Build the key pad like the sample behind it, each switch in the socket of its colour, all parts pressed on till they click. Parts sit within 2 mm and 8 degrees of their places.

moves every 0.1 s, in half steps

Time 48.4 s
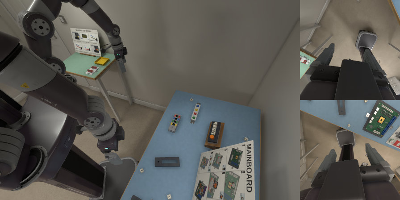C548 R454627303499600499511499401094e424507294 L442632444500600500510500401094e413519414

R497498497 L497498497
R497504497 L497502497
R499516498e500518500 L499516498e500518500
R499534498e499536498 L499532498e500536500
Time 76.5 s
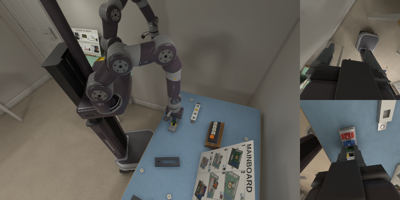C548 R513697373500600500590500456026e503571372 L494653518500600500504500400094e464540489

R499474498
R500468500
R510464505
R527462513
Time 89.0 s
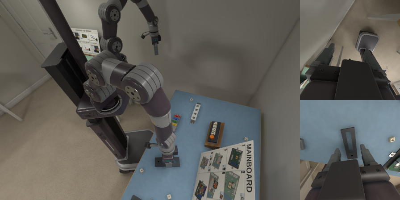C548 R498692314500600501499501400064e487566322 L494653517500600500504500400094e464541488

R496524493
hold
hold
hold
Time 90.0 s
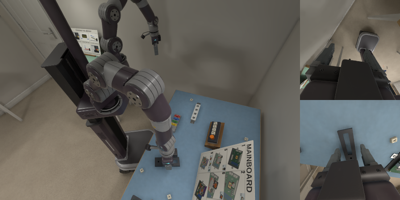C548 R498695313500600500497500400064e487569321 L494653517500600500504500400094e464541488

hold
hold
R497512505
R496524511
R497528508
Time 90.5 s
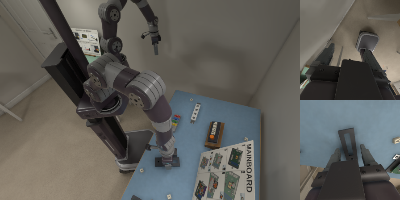C548 R498698314500600500497500400064e489571321 L494653517500600500504500400094e464541488

R497526503
R497522500500502500500
R499516498
R497508500500500500500
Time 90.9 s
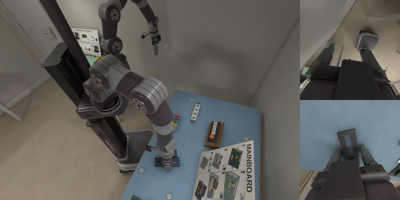C548 R497703314500600500496500400064e489576320 L494653517500600500504500400094e464541488

hold
hold
hold
R500498500500500500460
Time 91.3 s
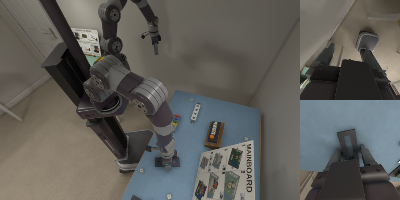C548 R497703314500600500497500400059e489576320 L494653517500600500504500400094e464541488

R500498500500500500460
R498498501500500500460
R497498500500500500490
R497494500500500500490
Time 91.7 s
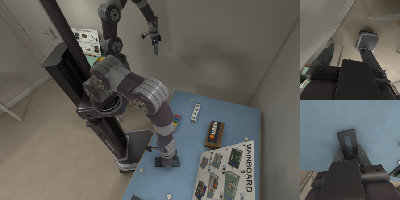C548 R497703314500600500497500400045e490576320 L494653517500600500504500400094e464541488

R497488500500500500490
R498478501
R498470501
R500460503500496500500
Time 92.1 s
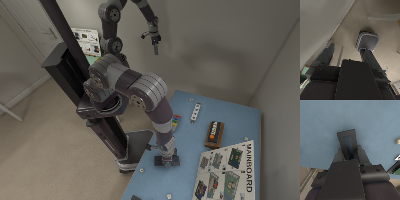C548 R497698315500600500497500400045e489572321 L494653517500600500504500400094e464541488

R501448507500490500500
R505446530500478500500
R514458562500462500500
R523474587500452500500e515478575 Le501500502
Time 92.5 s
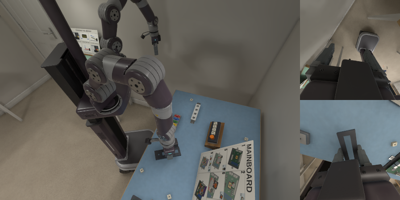C548 R500689323500600500517500401045e489563327 L494653517500600500504500400094e464541488

R525488598501448502500e511492583 Le503500503
R524496601501448502500
R524498601500448500500
R525498598502448499500
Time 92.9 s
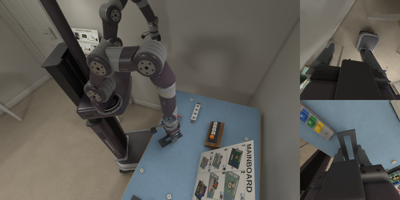C548 R505688343500600499552500415045e493561345 L494653517500600500504500400094e464540488

R526498600502446499500
R524500601501446502500
R525500598500448500500
R522502589502452499500
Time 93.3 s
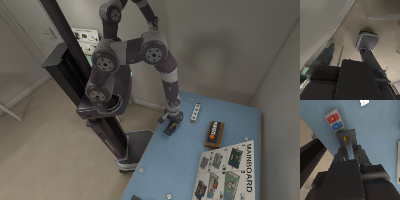C548 R511688363500600499580499440045e495562361 L494653517500600500504500400094e464540488

R520508581502458499500
R513516560503470500500
R509524537503484500500
R503524516502494499500
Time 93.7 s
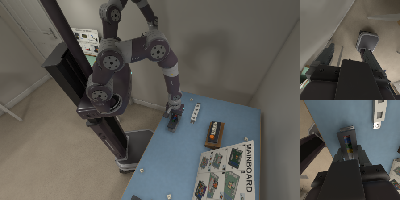C548 R514692374500600500589500455045e497565371 L494653518500600500504500400094e464540489

hold
R499502498500500500500
hold
hold
R499506498
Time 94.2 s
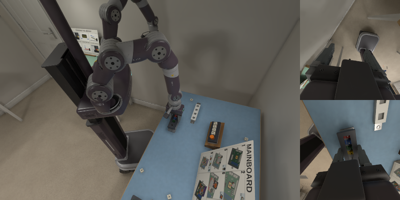C548 R514692374500600500590500456045e498567372 L494653518500600500504500400094e464540489

R499512498
R499516498
R500514500
R499514498
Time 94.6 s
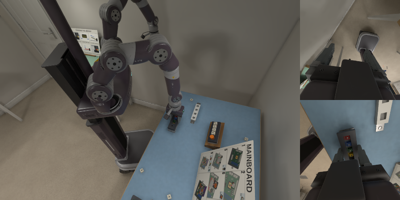C548 R514696375500600500590500456045e499570372 L494653518500600500504500400094e464540489

R499512498
R499512498
R499512498
R499512498
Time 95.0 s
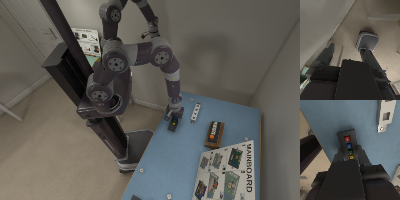C548 R514699374500600500590500456045e500573372 L494653518500600500504500400094e464540489

R499512498
R499512498
R499512498
R499518498
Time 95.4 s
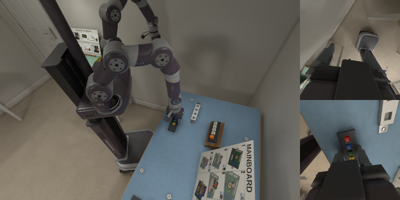C548 R514700374500600500590500456045e500574372 L494653517500600500504500400094e464540489

R499522498
hold
hold
R499514498
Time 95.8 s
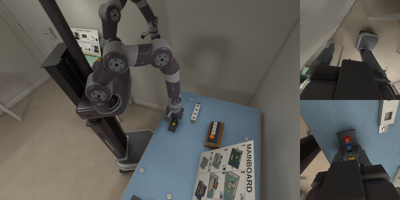C548 R514700374500600500590500456045e500574372 L494653518500600500504500400094e464540489

R499506498
R499504498
hold
hold
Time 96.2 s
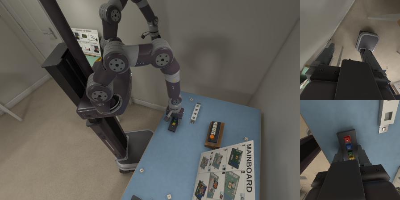C548 R514700374500600500590500456045e500574372 L494653518500600500504500400094e464540489

R499504498500502500519
hold
R499504498500500500500
hold
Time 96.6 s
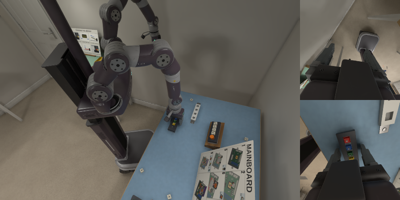C548 R514701374500600500589500455064e500575372 L494653518500600500504500400094e464540489

R497496500
R497484500
R497474497
R496474493
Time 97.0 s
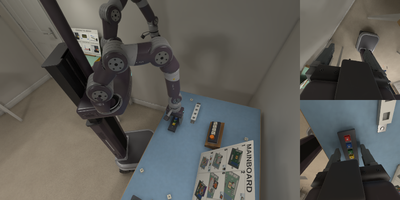C548 R514698374500600500589500455064e500572372 L494653518500600500504500400094e464540489

R494480490
R495488491
hold
hold
hold
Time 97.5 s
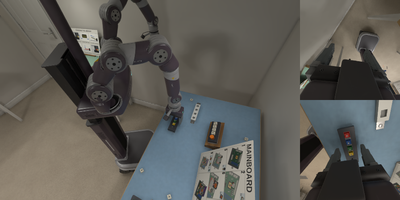C548 R513696373500600500589500455064e499570371 L494653517500600500504500400094e464540489

R499500498500500500460
hold
hold
hold
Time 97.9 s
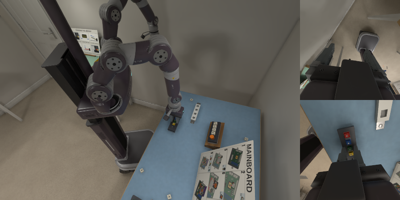C548 R513696373500600500589500455024e499570371 L494653517500600500504500400094e464540489

R497500497
R497504497
R497508497
R499510498
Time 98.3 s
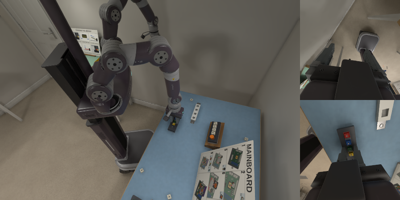C548 R513697373500600500589500455024e499571371 L494653518500600500504500400094e464540489

R499512498
R499512498
R499516498
R499522498
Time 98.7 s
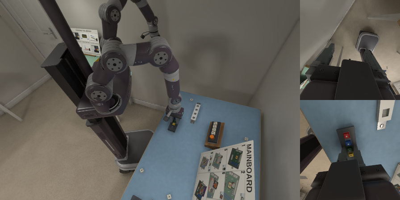C548 R513698373500600500589500455024e500572371 L494653518500600500504500400094e464540489

R499524498
hold
R499518498
R499510498
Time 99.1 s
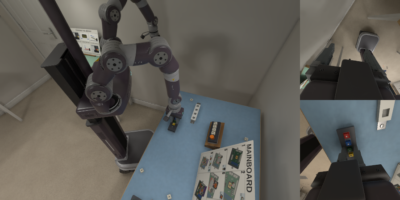C548 R513698373500600500589500455024e500572371 L494654518500600500504500400094e464541489

R499498498
R499482498
R497468500
R496464498
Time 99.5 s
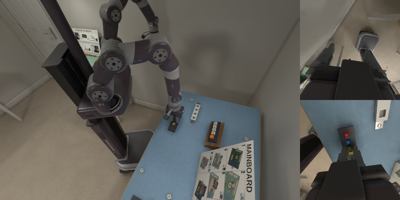C548 R513694373500600500589500455024e498569371 L494653517500600500504500400094e464540488

R496472498
hold
hold
R499500498
